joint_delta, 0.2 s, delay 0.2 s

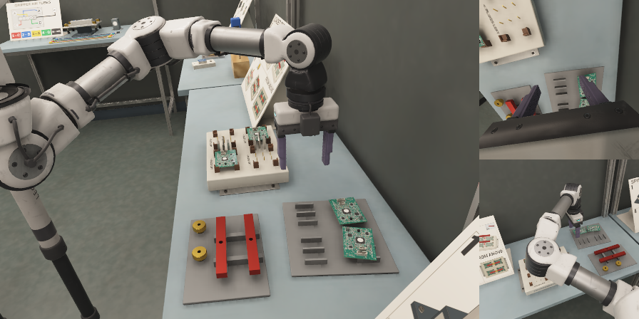R joints -54 108 88 95 72 90 -132, 762 45 105, 0 0 -100, 100 2 0, 76. Torso joints 584. Base. Camera 625 -538 474, 1 86 -52, 99 -6 -8

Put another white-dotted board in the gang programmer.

R638479543357521496512500 B500500500
